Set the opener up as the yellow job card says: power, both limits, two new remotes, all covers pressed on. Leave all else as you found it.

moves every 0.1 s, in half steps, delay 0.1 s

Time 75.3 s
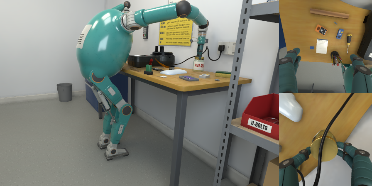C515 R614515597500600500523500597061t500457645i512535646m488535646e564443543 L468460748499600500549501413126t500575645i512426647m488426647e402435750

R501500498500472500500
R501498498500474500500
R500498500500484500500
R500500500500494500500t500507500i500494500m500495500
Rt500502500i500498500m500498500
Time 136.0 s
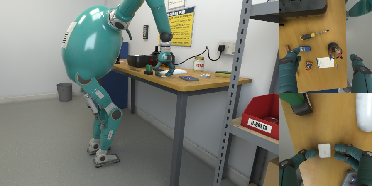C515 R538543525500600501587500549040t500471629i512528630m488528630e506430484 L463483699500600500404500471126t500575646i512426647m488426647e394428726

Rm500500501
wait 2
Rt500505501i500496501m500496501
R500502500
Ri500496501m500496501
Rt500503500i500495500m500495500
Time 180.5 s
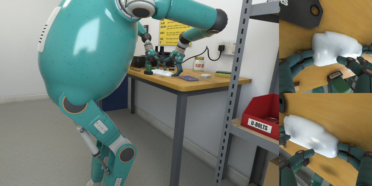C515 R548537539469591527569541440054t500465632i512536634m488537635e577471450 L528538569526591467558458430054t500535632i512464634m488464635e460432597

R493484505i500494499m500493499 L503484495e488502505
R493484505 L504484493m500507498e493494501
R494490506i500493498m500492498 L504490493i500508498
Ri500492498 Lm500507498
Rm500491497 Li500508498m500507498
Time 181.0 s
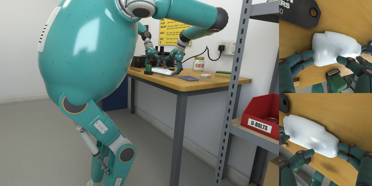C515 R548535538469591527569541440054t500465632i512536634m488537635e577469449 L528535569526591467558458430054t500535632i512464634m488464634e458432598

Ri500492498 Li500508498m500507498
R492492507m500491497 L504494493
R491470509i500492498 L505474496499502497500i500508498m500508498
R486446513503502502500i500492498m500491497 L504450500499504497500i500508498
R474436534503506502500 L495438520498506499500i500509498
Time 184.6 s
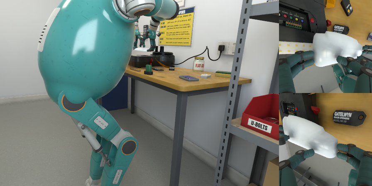C515 R513504596476591533554541426052t500465632i512534633m488535633e537452503 L499504631519591463542459419053t500535632i512466633m488466633e431432608

Rm500487497 B501510500
Li500511498 B500510500
Lm500510498 B500510500
B500510501
B500510501
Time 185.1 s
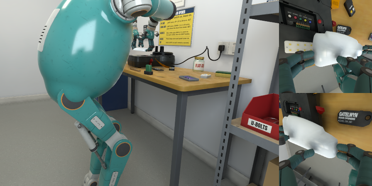C515 R510504601476591533554541426052t500465632i512534633m488534633e535452507 L497504636519591463542459419052t500535632i512466634m488466634e429432612

B500510500
Li500512497 B500509500
B500508500
Rm500487496 B500507500
B500506500
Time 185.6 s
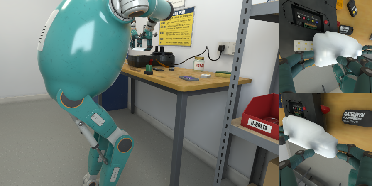C515 R508504605476591533554541426052t500465632i512534633m488534633e533452512 L494504640519591463542459419052t500535632i512466633m488466633e426432617

B500505500
Ri500492499 B500504500
B500503500
hold
B500501500
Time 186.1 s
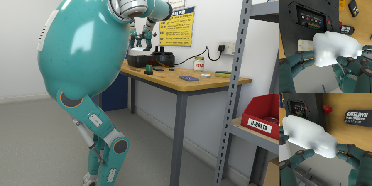C515 R507504607476591533554541426052t500465632i512534633m488534633e532452513 L493504642519591463542459419052t500535632i512466633m488466633e425432619

B500501500
B500503500
B500504500
Lm500510498 B500506500
Ri500493499 Lm500510497 B500507501
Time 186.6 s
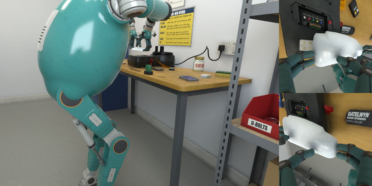C515 R506504608476591533554541426052t500465632i512534633m488534633e531452514 L492504643519591463542459419052t500535632i512466633m488466633e424432620

Li500512496 B500508501
B500509500
B501510500
B501510500
Li500511497 B500510500
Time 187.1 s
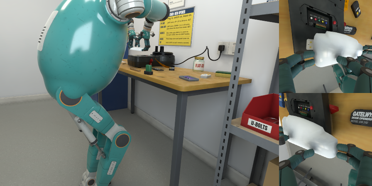C515 R504504613476591533554541427052t500465632i512534633m488534633e529452519 L490504648519591463542459419051t500535632i512467633m488467632e422432624

B500510500
Li500511498m500508499 B500510501
B500509501
Li500510498 B500508500
B500507500
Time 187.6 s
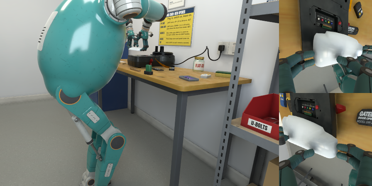C515 R501504618476591533554541427052t500465632i512534633m488534633e526452524 L487504653519591463542459419052t500535632i512466633m488466633e419432629

B500505500
Lm500508499 B500504500
hold
B500502500
Ri500494499 B500505500
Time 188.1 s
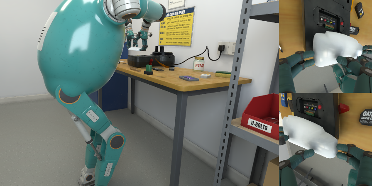C515 R500504619476591533554541427052t500465632i512534633m488534633e525452526 L486504654519591463542459419052t500535632i512466633m488466633e418432631

B500512500
B500515500
B500512501
hold
Lm500508499
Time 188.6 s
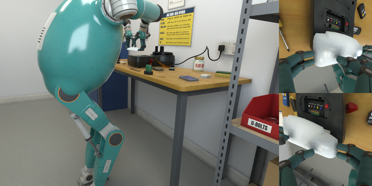C515 R497504625476591533554541427052t500465632i512534633m488534633e522452530 L482504660519591463542458419052t500535632i512466633m488466633e415432635

hold
hold
hold
Rm500487496
Rm500487495
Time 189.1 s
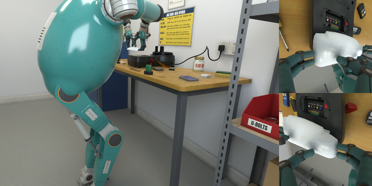C515 R497504624476591533554541427052t500465632i512534633m488534633e522452531 L483504659519591463542459419052t500535632i512466633m488466633e415432635

hold
hold
hold
Ri500499499m500498500 L503500495498502499500i500503500m500502500
Ri500504501m500508504 Li500494502m500495501
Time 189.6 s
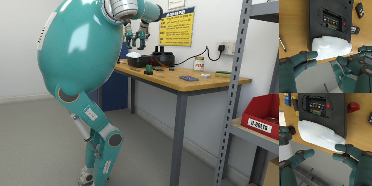C515 R496503625475591534554542427044t500465632i512529632m488523629e521452531 L484503657519590462541457419044t500535632i512475631m488473632e415432635

Ri500505501m500511504 Li500491502m500493501
hold
hold
hold
hold
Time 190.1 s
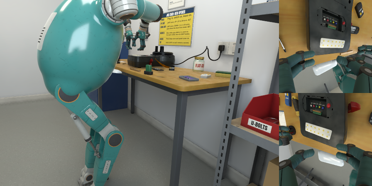C515 R496503625475591534554542428051t500465632i512533633m488533633e522452531 L484503657519590462541457419052t500535632i512467633m488466633e416432635

hold
hold
hold
hold
hold
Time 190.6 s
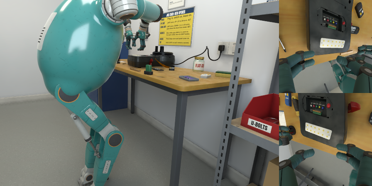C515 R496503625475591534554542428051t500465632i512533633m488534633e522452531 L484503657519590462541457419052t500535632i512467633m488466633e416432635

hold
hold
hold
hold
hold
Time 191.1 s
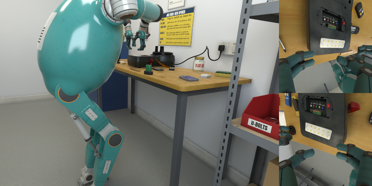C515 R496503625475591534554542428051t500465632i512533633m488534633e522452531 L484503657519590462541457419052t500535632i512467633m488466633e416432635

hold
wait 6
E501500
E514503
E541510
E575518
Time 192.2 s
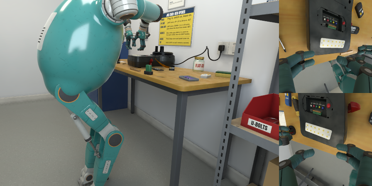C515 R496503625475591534554542428051t500465632i512533633m488534633e522452531 L484503657519590462541457419052t500535632i512467633m488466633e416432635

E605525
E622529
E623530
E607526
E575518
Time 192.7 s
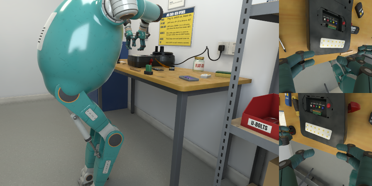C515 R496503625475591534554542428051t500465632i512533633m488534633e522452531 L484503657519590462541457419052t500535632i512467633m488466633e416432635

hold
hold
hold
hold
hold
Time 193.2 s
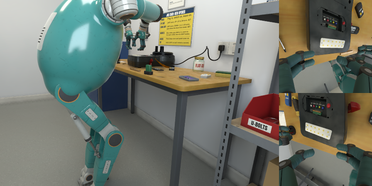C515 R496503625475591534554542428051t500465632i512533633m488534633e522452531 L484503657519590462541457419052t500535632i512467633m488466633e416432635

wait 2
E492506
E468524
E436549
E406572
E391583
E396579
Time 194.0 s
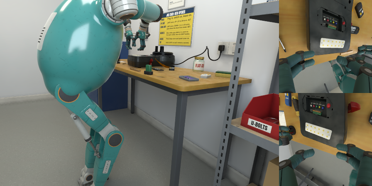C515 R496503625475591534554542428051t500465632i512533633m488534633e522452531 L484503657519590462541457419052t500535632i512467633m488466633e416432635

E420561
hold
hold
hold
hold
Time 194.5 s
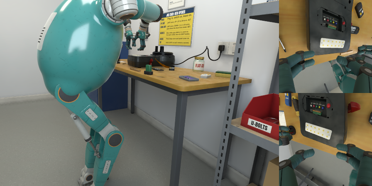C515 R496503625475591534554542428051t500465632i512533633m488534633e522452531 L484503657519590462541457419052t500535632i512467633m488466633e416432635

hold
hold
hold
R504488483t500497505i500507509m500507509 L497480495t500503504i500493508m500494508
R511476462498498499500t500487513i500515513m500515513 L495464488503504500500t500514513i500489512m500490512
R528478435499488494500t500482513i500522512m500522512 L506468468510518501500t500519512i500478512m500478512
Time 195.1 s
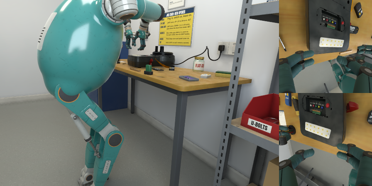C515 R497501621475591534555542428063t500461637i512541641m488541641e526451528 L483500656519591462540458419062t500539638i512460640m488460640e413431635

R543488414498474490500t500474508i500520506m500520506 L518484450514530502500t500526508i500479507m500479507
R558498400496464489500t500474503i500523502m500523502e578492432 L523494441516536500500t500524502i500480503m500480503
R561504395495460488500t500480500i500517500m500517500e571494427 L524496440518538500500i500484500m500484500
R564506392493458486500e565498422 L524496440518540500500
R564504392494456485500e556498427 L524496440518540500500
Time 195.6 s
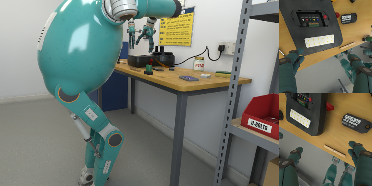C515 R512500594477594524579533448126t500427646i512571647m488571646e547449509 L489497641508596473510472405122t500570645i512432647m488432647e415428634

R565504393494456485500e550494422 L524496440518538500500
R563506393493458486500 L524496437517538498500
R563506393493458486500 L524496437517540498500
R561506395494458485500 L524498440518538500500
R564504395494458485500 L524496440518538500500
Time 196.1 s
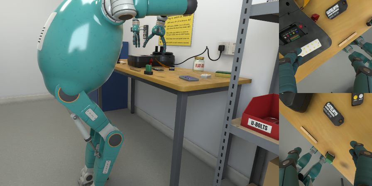C515 R530501565484598511597518483126t500427645i512572647m488572646e559448486 L495496625501599488474489404124t500571645i512430646m488430647e422422631

R564504392494458485500e522490411 L521496440516538500500
R563504393494458485500e517488408 L519498449513532500500e531486487
R563506393494458485500e510490407 L515498460511524499500e526492491
R560506399493460486500 L507500480507514501500
R555504405495462488500 L502500494
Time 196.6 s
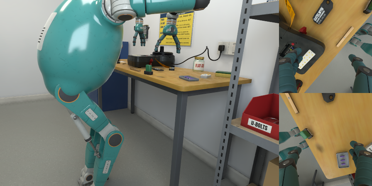C515 R546502538494600504598506518126t500427645i512572647m488572646e563447465 L500495613500600500450500413124t500571645i512430646m488430647e429419628

R543504426495470491500
R531502450496480492500 L500500500
R515500476498490496500
R504500493
R500500500
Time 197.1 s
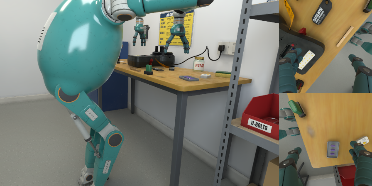C515 R554503524500600500593500537126t500427645i512572647m488572646e562446449 L500496613500600500450500414124t500571645i512430646m488430647e430418628

hold
B499500500
B492501500
B480502500
B465503500
B453505500
B445506500
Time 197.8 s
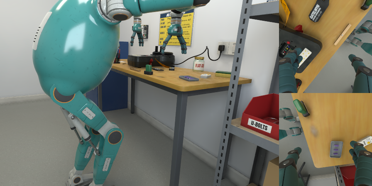C515 R545503520500600500593500537126t500427645i512572647m488572646e549446443 L491496609499600500450500414124t500571645i512430646m488430647e417418622

B442506500
B442506500
B446506500
B456505500
B467503500
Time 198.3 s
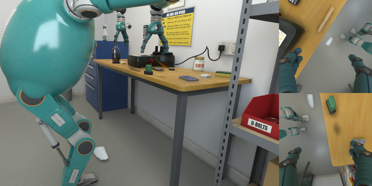C515 R516503507500600500593500537126t500427645i512572647m488572646e522446431 L461495596500600500450500414124t500571645i512430646m488430647e390418610

B482502500
hold
B500502500
B500504500
B499507500
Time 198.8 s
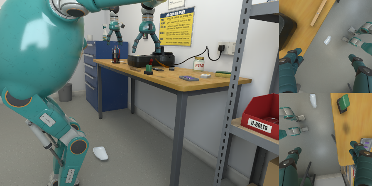C515 R510503505500600500593500537126t500427645i512572647m488572646e517446430 L456496594500600500450500414124t500571645i512430646m488430647e385418609

B498509500
B497512500
B496514500
B496517500
B496519500
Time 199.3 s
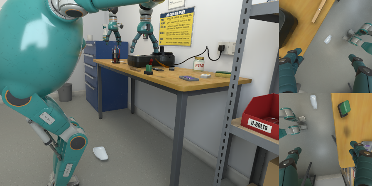C515 R506503509500600500593500537126t500427645i512572647m488572646e514446434 L452496598500600500450500414124t500571645i512430646m488430647e381418613

B496521500
B495523500
B495525500
B495527499
B494529499
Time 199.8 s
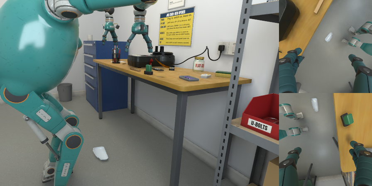C515 R498503518500600500593500537126t500427645i512572647m488572646e506446443 L444496607500600500450500414124t500571645i512430646m488430647e373418622

B494530500
B493532500
B493534500
B493535500
B493536500
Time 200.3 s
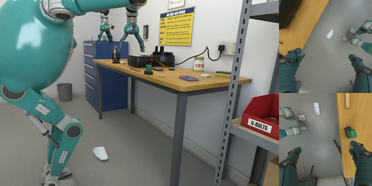C515 R487503531500600500593500537126t500427645i512572647m488572646e494446456 L433496620500600500449500414124t500571645i512430646m488430647e362418635

B492537499
B492538499
B492538500
B492539500
B492540499
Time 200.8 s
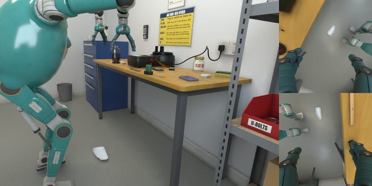C515 R472503548500600500593500537126t500427645i512572647m488572646e477446475 L418496637500600500449500414124t500571645i512430646m488430647e346418654

B492540499
B492540500
B492540500
L500500500 B492539500
B492539499
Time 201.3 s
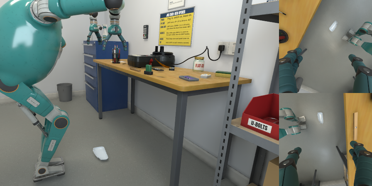C515 R458503563500600500593500537126t500427645i512572647m488572646e466446488 L405496653500600500449500414124t500571645i512430646m488430647e334418668

B492539499
B493538500
B493537500
B493536500
B493535500
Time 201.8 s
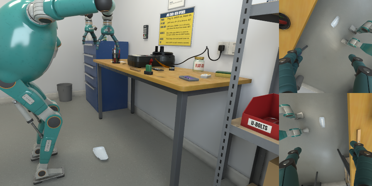C515 R443503581500600500593500537126t500427645i512572647m488572646e449446507 L389496671500600500449500414124t500571645i512430646m488430647e318418687

B493534500
B493532499
B493531499
B494529500
B495527500
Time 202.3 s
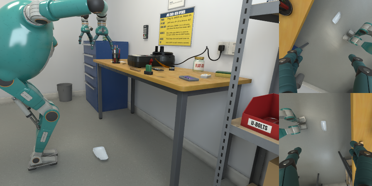C515 R432503593500600500593500536126t500427645i512572647m488572646e439446518 L379496683500600500449500414124t500571645i512430646m488430647e308418698

B495525500
B495524500
B496522500
B496519499
B496516499
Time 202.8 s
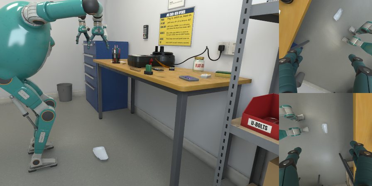C515 R423503604500600500593500536126t500427645i512572647m488572646e429446530 L369496694500600500449500414124t500571645i512430646m488430647e298418710

B497514500
B498512500
B498510500
B499507500
B499504500
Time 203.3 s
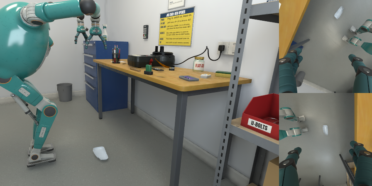C515 R418503610500600500593500536126t500427645i512572647m488572646e425446535 L365496699500600500449500414124t500571645i512430646m488430647e294418715

hold
hold
hold
hold
hold
